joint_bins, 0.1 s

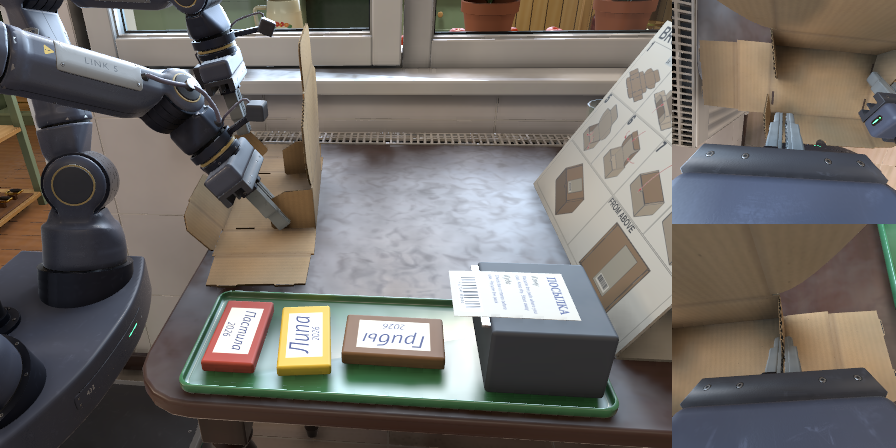R joints -60 31 -11 101 -47 45 72, 446 79 20, 60 6 -80, 10 -100 0, 2. L joints 19 -12 28 105 -18 77 16, 349 250 102, 20 2 -98, 11 -99 0, 4. Torso joints 209. Base. Camera 630 -631 410, -12 87 -48, 99 13 -3

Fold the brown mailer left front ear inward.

128 128 128 128 128 128 128 1 128 121 123 136 128 111 125 44 128 128 128 128
